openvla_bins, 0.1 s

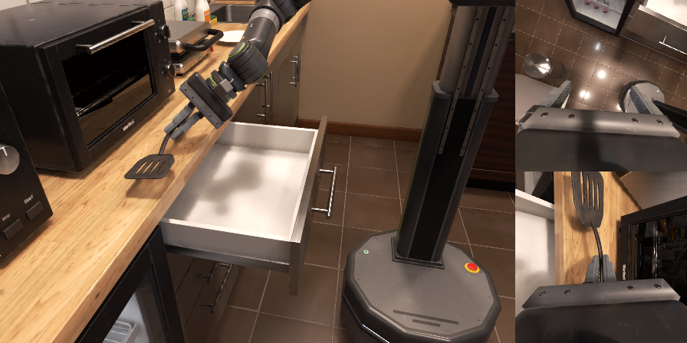R -178 -86 796, -76 64 13, -64 -68 -36, 7. L 384 10 442, -37 79 50, -5 -55 83, 110. Camera 565, -2 -84 -55

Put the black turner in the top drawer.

128 128 128 128 128 128 0 128 128 128 128 128 128 255
